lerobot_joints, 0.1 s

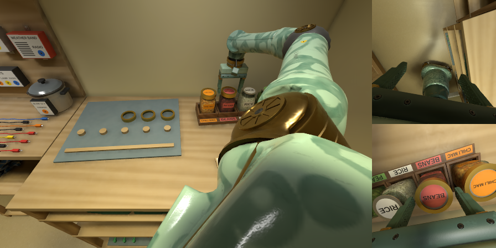R joints 44 97 -64 60 132 -87 -135, 250 -745 152, -1 1 -100, 84 54 0, 85. L joints 62 -23 21 65 40 -163 65, 570 149 186, -3 0 -100, 0 -100 0, 110. Torso joints 402. Base. Head -59 45. Camera 87 -71 582, 36 -61 -70, -86 -51 0
{"right_j1.pos": 44.2, "right_j2.pos": 96.7, "right_j3.pos": -63.6, "right_j4.pos": 60.1, "right_j5.pos": 132.3, "right_j6.pos": -87.4, "right_j7.pos": -134.9, "right_grip.pos": 77, "left_j1.pos": 61.9, "left_j2.pos": -23.3, "left_j3.pos": 20.5, "left_j4.pos": 64.8, "left_j5.pos": 39.7, "left_j6.pos": -163.2, "left_j7.pos": 65.4, "left_grip.pos": 100, "t1.pos": 401.8, "forward.pos": 0.0, "left.pos": 0.0, "turn_left.pos": 0.0, "pan.pos": -59.3, "tilt.pos": 44.7}

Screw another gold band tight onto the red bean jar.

{"right_j1.pos": 44.4, "right_j2.pos": 96.8, "right_j3.pos": -63.6, "right_j4.pos": 60.5, "right_j5.pos": 131.9, "right_j6.pos": -87.5, "right_j7.pos": -139.9, "right_grip.pos": 77, "left_j1.pos": 61.9, "left_j2.pos": -23.3, "left_j3.pos": 20.5, "left_j4.pos": 64.8, "left_j5.pos": 39.7, "left_j6.pos": -163.1, "left_j7.pos": 65.4, "left_grip.pos": 100, "t1.pos": 401.8, "forward.pos": -0.2, "left.pos": -0.1, "turn_left.pos": 0.0, "pan.pos": -59.3, "tilt.pos": 44.7}
